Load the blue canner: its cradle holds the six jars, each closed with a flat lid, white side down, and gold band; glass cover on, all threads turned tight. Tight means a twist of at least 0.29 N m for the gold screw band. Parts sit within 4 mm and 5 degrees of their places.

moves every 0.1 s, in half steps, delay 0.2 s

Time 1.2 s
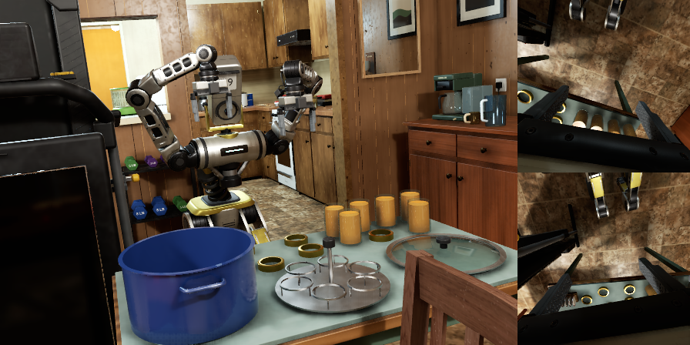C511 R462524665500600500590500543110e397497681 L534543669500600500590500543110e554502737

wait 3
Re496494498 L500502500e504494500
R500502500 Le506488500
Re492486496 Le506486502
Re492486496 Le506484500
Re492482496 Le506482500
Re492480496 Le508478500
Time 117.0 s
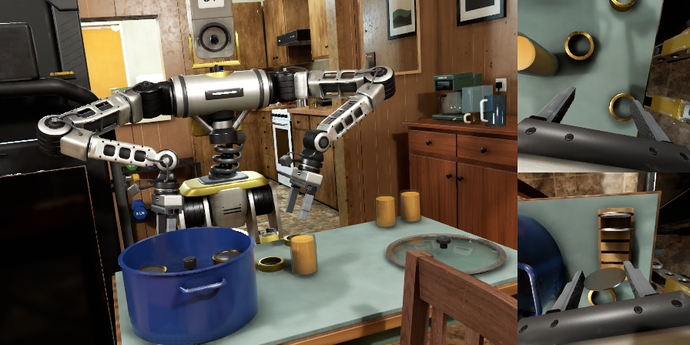C511 R436594553492597478444514582063e372519557 L520592580464592486467502595090e595507619

R632474486438440496500 L501546530
R631478480434444500500 L502530508
R629480476430448504500 L500514500500500500500
R629482474428452510500e638516488
R629484472426458512500e628518502
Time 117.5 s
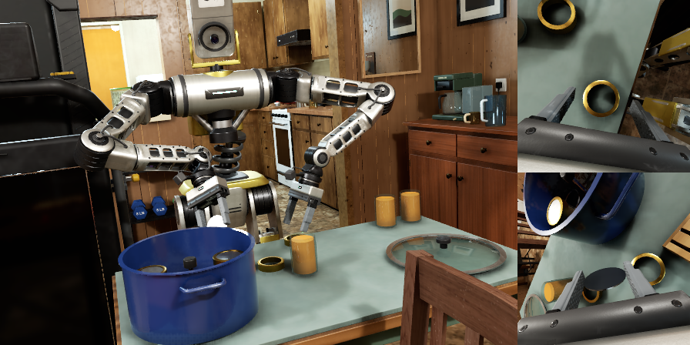C511 R470588550522573435414546523063e401529545 L520605593461590481456500590090e596518631

R627488466424464514500e597538523
R623492466421470516500e571558540
R613494465425478516500e555562548
R599500467433484516500e549556547
R575504472448490512500e545536539
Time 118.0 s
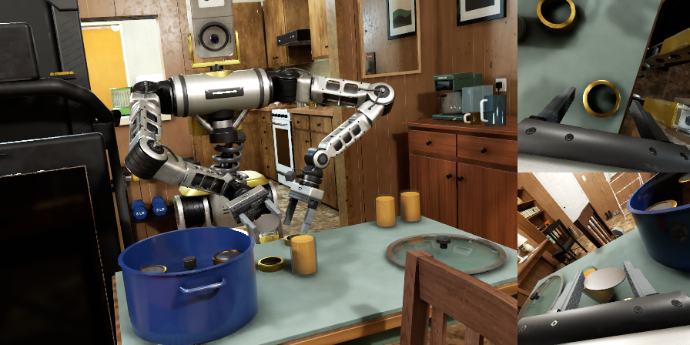C511 R504584541544522413412529462063e431538548 L520605593461590481456500590090e596518631

R549504479464496509500
R526502487480498505500
hold
hold
hold
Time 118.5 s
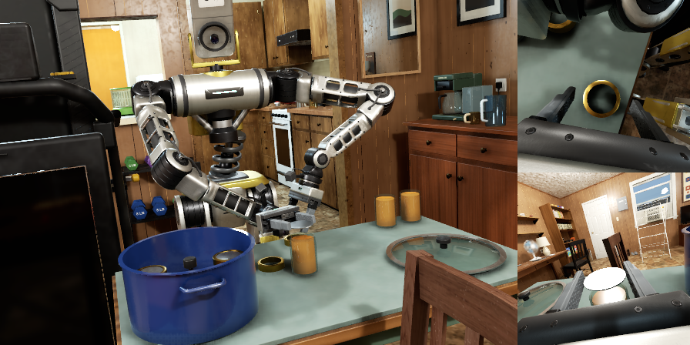C511 R522584535551489415414500449063e442547557 L520605593461590481456500590090e596518631

hold
hold
R498502498
hold
hold
hold
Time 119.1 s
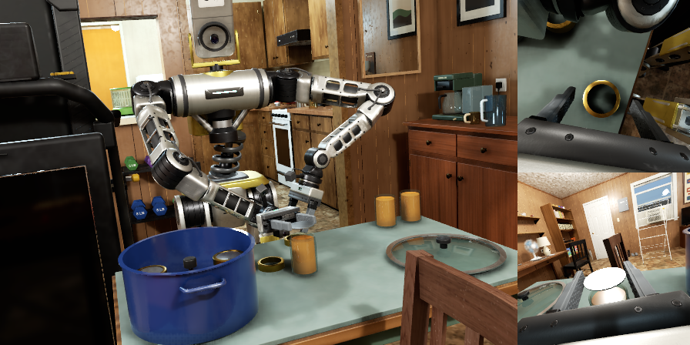C511 R522584535551489415414500449063e442547557 L520605593461590481456500590090e596518631

R502514500502500502500 L500510500
R502528502504500502500 L500520500
R502530502 L500532500500500502500
R500522500502500500500 L502538500
L502532500e494524504
R500504502502500500510 L500520500e496520508
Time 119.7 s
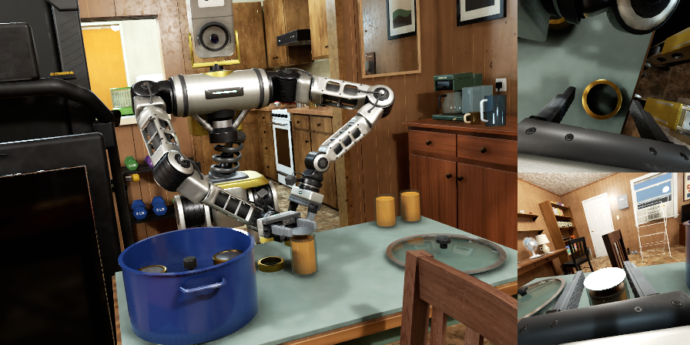C511 R522589535551491414414500449063e442549559 L520609593461590481456500590090e596521630

R500502502500500502504 L500510500
R500500500500500502511 L500504500498500500465
L500500500
hold
hold
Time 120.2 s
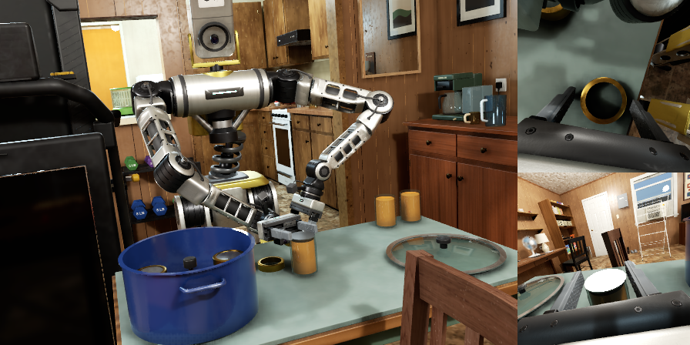C511 R522590535551492414414500449075e442549559 L520614593460590481456500590079e595524631

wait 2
R500502500
R500510500506500502500 L500498500
R502522500512500506500 L500494500
R500538500522500513500 L500480500
R500548500528500517500 L502464498
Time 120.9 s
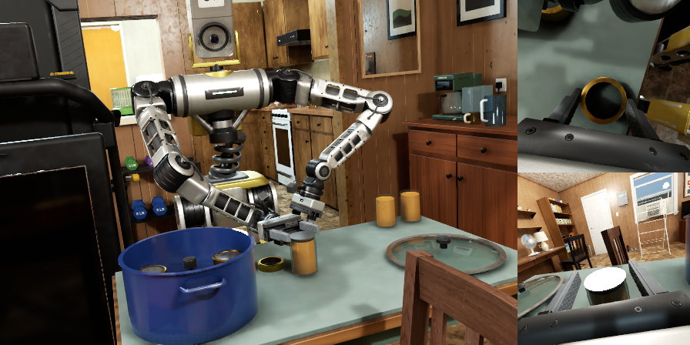C511 R522591535551495414414500449078e442549559 L520614593460590480456500590071e595524631

R500542500524500515500 L504434490502496500500
R500530500516500510500 L509410480504490498500
R500516500510500504500 L515396462508480496500e512446502
R500504500504500502481 L522394445512470494500
L526404423514460492500
